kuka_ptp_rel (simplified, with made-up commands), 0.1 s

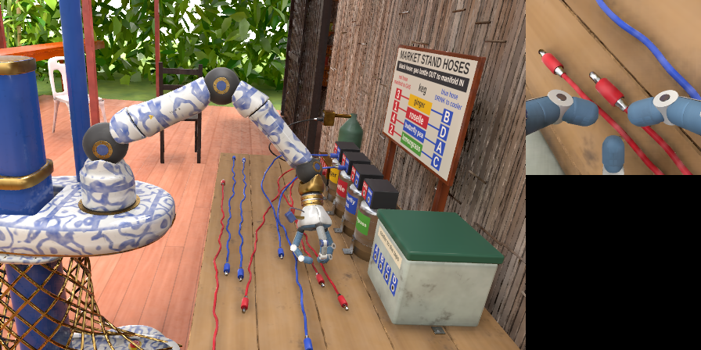R joints -9 55 -13 82 141 -45 112, 627 -148 38, 9 -60 -79, -11 78 -61, 26, tips 0 -21 133, 18 10 132, -18 10 133. Torso joints 499. Base. Camera 404 -1018 606, 7 93 -36, 100 -4 7

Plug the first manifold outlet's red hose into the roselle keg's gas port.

PTP_REL {A1 -0.05, A2 -0.48, A3 -0.14, A4 1.11, A5 -0.92, A6 1.49, A7 -0.52}
GRIP(27.3)
SET_thumb({thumb_x 0.0, thumb_y -1.1, thumb_z -0.2})
SET_index({index_x 0.9, index_y 0.4, index_z -0.1})
SET_middle({middle_x -0.9, middle_y 0.4, middle_z -0.1})
